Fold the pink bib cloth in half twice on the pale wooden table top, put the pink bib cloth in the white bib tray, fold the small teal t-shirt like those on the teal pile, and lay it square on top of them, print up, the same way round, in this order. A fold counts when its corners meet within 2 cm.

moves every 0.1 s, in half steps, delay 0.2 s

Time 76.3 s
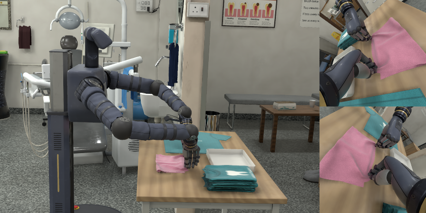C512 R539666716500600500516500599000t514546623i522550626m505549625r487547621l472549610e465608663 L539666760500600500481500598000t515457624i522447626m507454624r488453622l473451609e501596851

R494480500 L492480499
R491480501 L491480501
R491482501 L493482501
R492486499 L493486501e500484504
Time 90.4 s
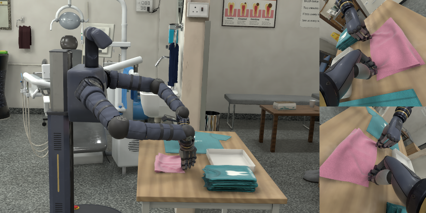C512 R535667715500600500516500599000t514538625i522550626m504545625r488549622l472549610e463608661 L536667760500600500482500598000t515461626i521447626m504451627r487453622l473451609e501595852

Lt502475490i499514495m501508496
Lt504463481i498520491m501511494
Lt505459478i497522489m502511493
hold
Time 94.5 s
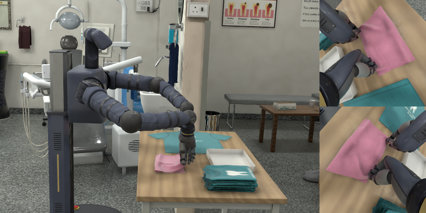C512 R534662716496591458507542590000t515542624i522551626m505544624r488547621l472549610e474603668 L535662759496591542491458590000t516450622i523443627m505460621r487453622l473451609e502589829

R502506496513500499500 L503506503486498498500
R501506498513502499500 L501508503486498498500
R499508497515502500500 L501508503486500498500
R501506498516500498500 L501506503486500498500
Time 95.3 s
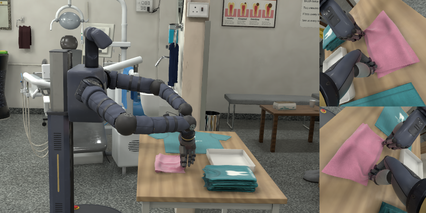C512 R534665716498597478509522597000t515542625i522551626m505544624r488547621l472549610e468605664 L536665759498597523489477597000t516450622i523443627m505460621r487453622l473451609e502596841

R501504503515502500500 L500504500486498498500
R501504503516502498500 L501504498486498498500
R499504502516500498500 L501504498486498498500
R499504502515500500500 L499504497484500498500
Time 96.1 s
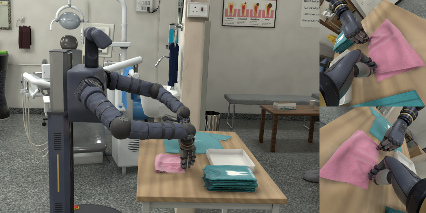C512 R535667717500600500511500599000t515542625i522551626m505544624r488547621l472549610e464609662 L536667758500600500487500599000t516450622i523443627m505460621r487453622l473451609e499603851

R500502504515500500500 L500502496486498498500
R500502504513500499500 L502502496486498498500
R501502503509500499500 L501502498490500498500
R499502502503500499500
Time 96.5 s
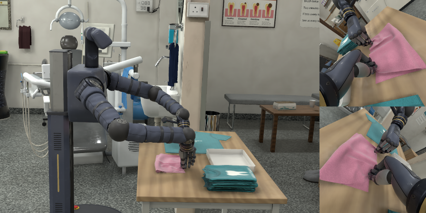C512 R535668719501599512511488599000t515542625i522551626m505544624r488547621l472549610e462611662 L536668756501599489487511598000t516450622i523443627m505460621r487453622l473451609e498608854

hold
hold
Rt505535481 Lt504472484i496524490r500499500
R500498500t503524488i498486493m499500498r499505501l499505500 Lt502483491i497518493m499496502r500494500l499495501
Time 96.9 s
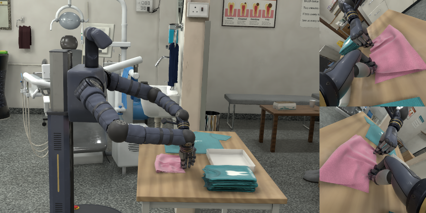C512 R535668719502599514511486598000t515542625i522551626m505544624r488547621l472549610e462612662 L536668756502599486487514598000t516450622i523443627m505460621r487453622l473451609e497609855

Rt501501497i499503499m499513501r499514501l499513501 Lt500506499i498503497m499484504r499488500l498488501
Rt500484500i499514500m499521501r499518500l500519500 Lt500517501i498494498m500478504r500481500l499481500
Rt501481501i499516500m500517502r500513500l500514500 Lt500526502i499488498m499475505r500484500
Rt501480501i499515498m500516501r501509500l501506499 Lt499532504i498488498r501489500l501492499
Rt500493500i500506499r501505500l501505499 Lt498518502i498492499m499489502l501495500
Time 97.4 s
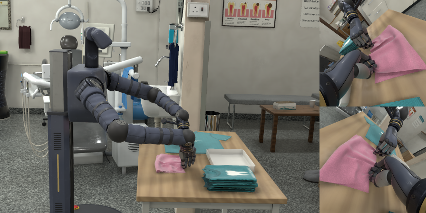C512 R535668719502599514511486598015t515532624i521563626m504561625r487564622l472566610e462612662 L536668756502599486487514598005t517460622i522438626m505443623r487436622l471434610e497609855

Ri500501500m500504500 Lt499505501i499498500l501497500
Rt500502500 L499500502i500501501
R501498498t501507499i500501500r500497500l500498500 L499500502t500498501
Rt501512498i500498499m500498500 L499500502t500498500
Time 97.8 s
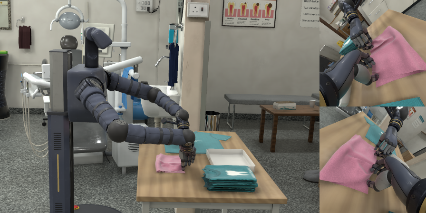C512 R535668719502599514511486598029t515524624i521569625m504568625r488568622l473570609e462612662 L536668756502599486487514598030t515476624i521431625m504433625r488431622l473430609e497609855

Rt501515497i500496499m500497499 L499498502i500501500
R498498499t500496501i500499500m500500501r500502500l500502500
Rt499491502m500501501
R500498500 L500498500
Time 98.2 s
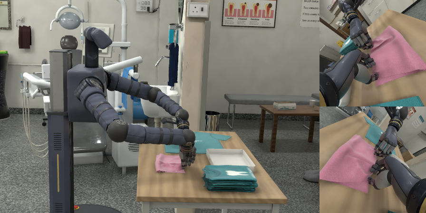C512 R535668719502599514511486598015t516536622i521566625m504566625r488566622l473568609e462611662 L536667756502599486487514598027t515474624i521432626m504432625r488431622l473430609e497608855

R501498498
hold
hold
hold
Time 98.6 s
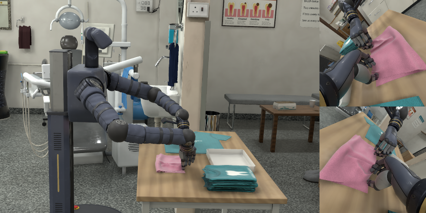C512 R535667718502599514511486598027t515526624i521568625m504568626r488568622l473570609e462611662 L536667756502599486487514598027t515474624i521432626m504432625r488431622l473430609e497608855

hold
R502494501
R503488499
R505480498
R508476497
R509478493502494501500
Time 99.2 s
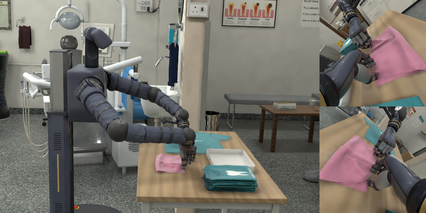C512 R535665718502599514511486598027t515526624i521568625m504568626r488568622l473570609e462610662 L536667756502599486487514598027t515474624i521432626m504432625r488431622l473430609e497608855

R512480492506488500500
R513482490508484501500
R512486487508482501500
R510486485508480501500
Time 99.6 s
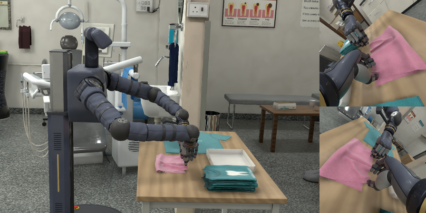C512 R538660716500598518504482598027t515526624i521568625m504568626r488568622l473570609e466610664 L536667756502599486487514598027t515474624i521432626m504432625r488431622l473430609e497608855

R511488483510480502500
R514490482510478502500
R514490482508478501500
R512492481508480501500
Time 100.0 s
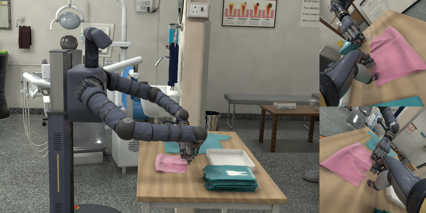C512 R540657713496597525488475596027t515526624i521568625m504568626r488568622l473570609e472610669 L536667756502599486487514598027t515474624i521432626m504432625r488431622l473430609e497608855

R511494479508480501500
R511496479508482501500
R508498481506484500500
R505500487504488502500
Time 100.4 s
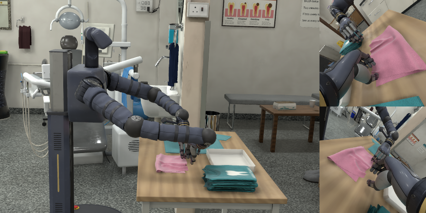C512 R543656708491595531474468591027t515526624i521568625m504568626r488568622l473570609e481609677 L536667756502599486487514598027t515474624i521432626m504432625r488431622l473430609e497608855

R504500491502492501500
hold
hold
hold
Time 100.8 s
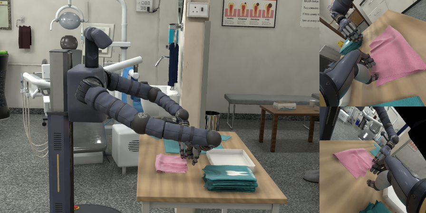C512 R544656706489594533469465588027t515526624i521568625m504568626r488568622l473570609e485608682 L536667756502599486487514598027t515474624i521432626m504432625r488431622l473430609e497608855

R497500501500502500500
R494502504500506500500
R489504506502510501500
R484506508502514501500
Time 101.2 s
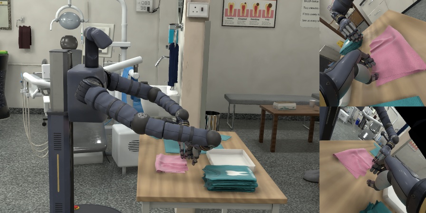C512 R543656707489594532470466589027t515526624i521568625m504568626r488568622l473570609e483608680 L536667756502599486487514598027t515474624i521432626m504432625r488431622l473430609e497608855

R481508510502518501500
R481508510503518499500
R481510510503518499500e456506460
R483512510504520500500
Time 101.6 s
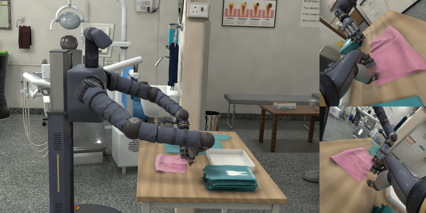C512 R539658709493594535481465592027t515526624i521568625m504568626r488568622l473570609e474612672 L536667756502599486487514598027t515474624i521432626m504432625r488431622l473430609e497608855

R484514507504520502500
R487514505502518501500
R489514506502516501500
R490516504503512499500
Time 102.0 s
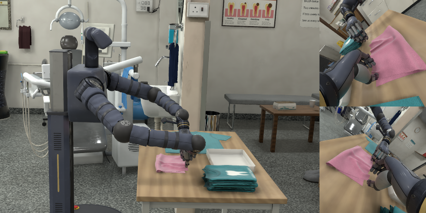C512 R536661711498593537495463593027t515526624i521568625m504568626r488568622l473570609e466613665 L536667756502599486487514598027t515474624i521432626m504432625r488431622l473430609e497608855

R492518503501508498500
R495520502
R497520503
R499518502
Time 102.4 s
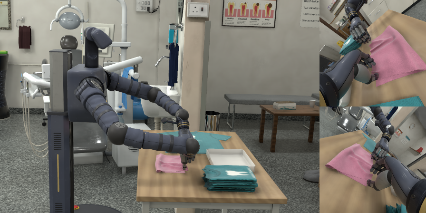C512 R534665711501593537501463593027t515526624i521568625m504568626r488568622l473570609e462615663 L536667756502599486487514598027t515474624i521432626m504432625r488431622l473430609e497608855

R500512500
R500508500
hold
hold
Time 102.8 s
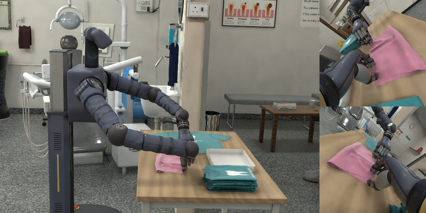C512 R534667712501593538501462593025t515527624i521568625m504568626r488568622l473570609e462616664 L536667756502599486487514598027t515474624i521432626m504432625r488431622l473430609e497608855

L499498502494502500500
Rt500497500 L498494504486504498500
L500494506483504500500
Rt500496501 L500496504483504500500
L501500503482504497500
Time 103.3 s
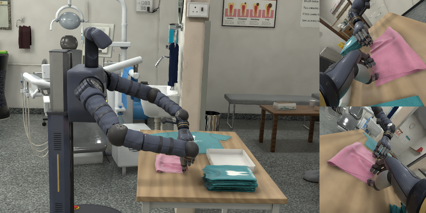C512 R535667712501593537501463593025t515527624i521568625m504568626r488568622l473570609e462616664 L536666757502598479489521597027t515474624i521432626m504432625r488431622l473429609e495612859

R498506499 L500500504484502498500
Rt500496501 L500500504486502498500
L501502503487502499500
Rt501495501 L500508500
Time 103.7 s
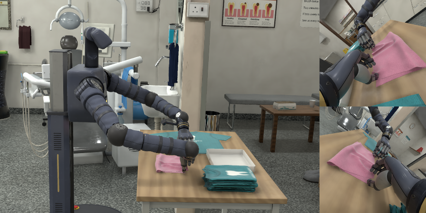C512 R534667712501593537501463593025t515527624i521568625m504568626r488568622l473570609e462616664 L536666757503594467492533594027t515474624i521432626m504432625r488431622l473429609e492619862

L500508500
L501506498
hold
Rt501494501
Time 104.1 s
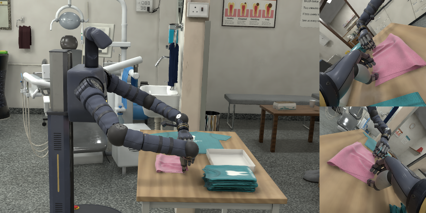C512 R534667712501593537501463593026t515527624i521568625m504568626r488568622l473570609e462616664 L536667757503593463492537592026t515474624i521432626m504432625r488431622l473429609e490621862

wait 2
Rt501494501 L499502502
L498502504t500502501
L500504506
Rt501493501 L501502509
L501502509t501504500
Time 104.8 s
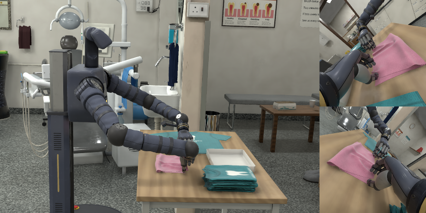C512 R534667712501593538501462593026t515527624i521568625m504568626r488568622l473570609e462616664 L535667758503593463493537592025t515473624i521432626m504432625r488431622l473429609e490621862

L501502509
L501502509
Rt501493501 L500502506t500505501
L500502506
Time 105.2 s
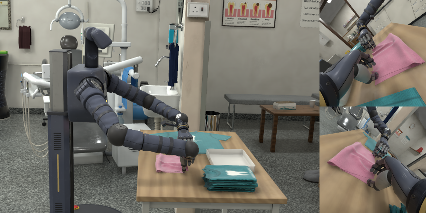C512 R534667712501593538501462593026t515526624i521568625m504568626r488568622l473570609e462616664 L536667760503593463492537592026t516473624i521432626m504432625r488431622l473429609e490621864

L500502506
L500502506
Rt501492501 L501502507t499505501
hold
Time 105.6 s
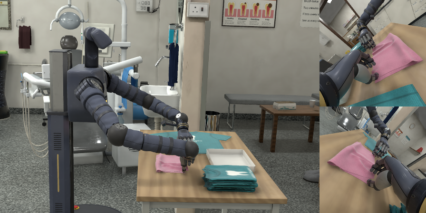C512 R534667712501593538501462593026t515526624i521568625m504568626r488568622l473570609e462616664 L535667761503593463492537592026t516473624i521432626m504432625r488431622l473429609e489621865

L501504503
hold
Lt499505501
hold
L500504504
Rt501492502
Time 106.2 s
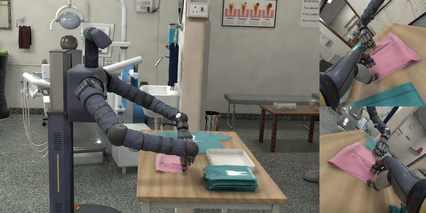C512 R534667712501593538501462593027t515526624i521568625m504568626r488568622l473570609e462616664 L535667762503593463492537592026t515473624i521432626m504432625r488431622l473429609e489621865

L502504505t499506501
L501504507
L501504507t499506500
L500504504
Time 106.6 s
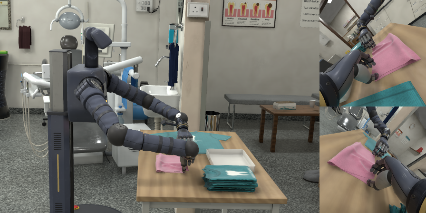C512 R534667712501593538501462593027t515526625i521568625m504568626r488568622l473570609e462616664 L535667763503593463493537592026t515473625i521432626m504432625r488431622l473429609e489621866

L501506503t500507500
L501506503e502498501
Rt501492500 Le502496501
hold
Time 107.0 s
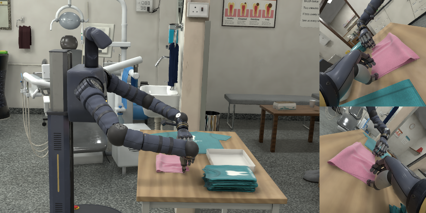C512 R534667712501593538501462593027t515526625i521568625m504568626r488568622l473570609e462616664 L535667763503593463493537592027t515474624i521432626m504432625r488431622l473429609e489621867

hold
Lt500507502
R499506497
R501498498
R501490498
R503486499t501494501
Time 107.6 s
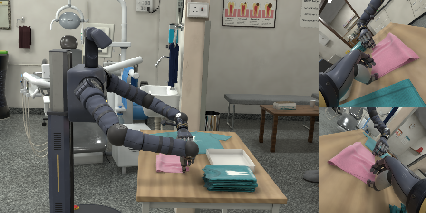C512 R534667712501593538501462593028t515525624i521568625m504568626r488568622l473570609e462616664 L535667763503593463493537592027t515474624i521432626m504432625r488431622l473429609e489621867

R504484502t500501500
R506488502t499506500
R507492505t499507499
R510496508
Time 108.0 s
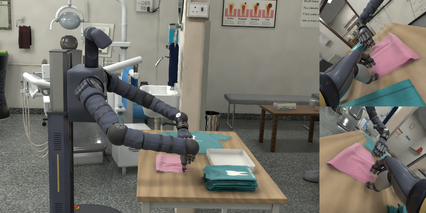C512 R535664712501593537501463593033t516519625i521568625m504568626r488568622l473570609e462615664 L535667763503593463493537592027t515474625i521432626m504432625r488431622l473429609e489621867

R511496511
R512496513t500501500
R513498516
R513500516
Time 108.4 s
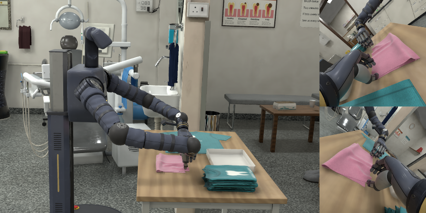C512 R537663714501593538501462593027t515526624i521568625m504568626r488568622l473570609e464615665 L535667763503593463493537592027t515474625i521432626m504432625r488431622l473429609e489621867

R509500515
R505500515
R503504514 Lt500508501
R500510511
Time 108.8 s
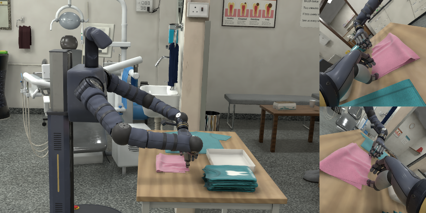C512 R539663717501593538501462593027t515526624i521568625m504568626r488568622l473570609e466616667 L535667763503593463493537592027t515474625i521432626m504432625r488431622l473429609e489621867

R498514510
hold
Lt500508500
hold
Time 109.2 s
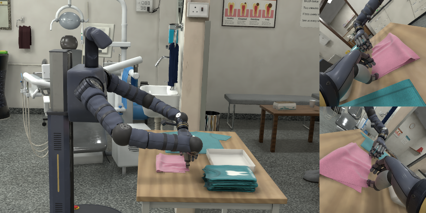C512 R539665720501593538501462593027t515526624i521568625m504568626r488568622l473570609e466617668 L535667763503593463493537592027t515474625i521432626m504432625r488431622l473429609e489621867

R500502500
hold
hold
R501496498 L500496500
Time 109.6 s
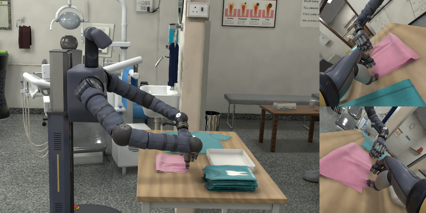C512 R539665720501593538501462593027t515526624i521568625m504568626r488568622l473570609e466617668 L535667763503593463493537592028t515475624i521432626m504432625r488431622l473429609e489621867

R500490496 L499486502t499506502
R499486493 L500476500
R497488492 L499470497t500497500
R497494490e500490494 L495474491500494500500t500494499
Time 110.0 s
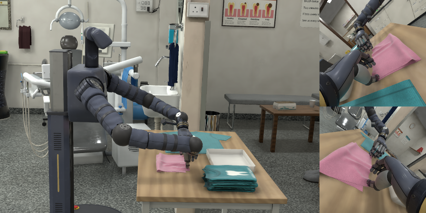C512 R539664719501593537501463593027t515526624i521568625m504568626r488568622l473570609e466616667 L535665764503593463492537593034t515481625i521432626m504432625r488431622l473429609e489619868

R496498490 L490482483500490500500t500494499
R493500486 L482486471498492499500
R491500485 L477486460498492499500t500498500e515474491
R492500488 L472488452500490500500
